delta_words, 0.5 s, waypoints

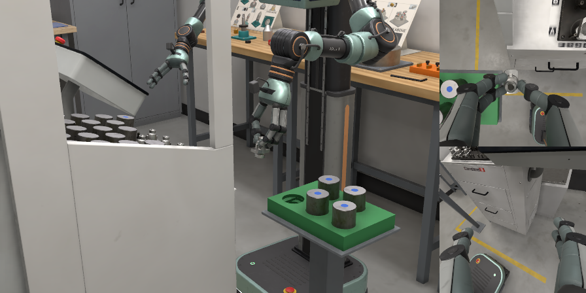R -204 527 2128, -28 57 -77, -90 12 42, 126, tips 0 -75 146, 12 74 147, -12 74 147. L 87 477 1334, -30 92 -23, -56 2 83, 14, tips 0 15 144, 12 -16 146, -12 -16 146. Base. Camera 620, -1 35 94, 100 3 0

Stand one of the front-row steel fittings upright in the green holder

R right 0 L right 68 down 66 near 52 tipaway 5 cw 2 tipright 8 close 14t500475487i500521491m500521490 B500500500
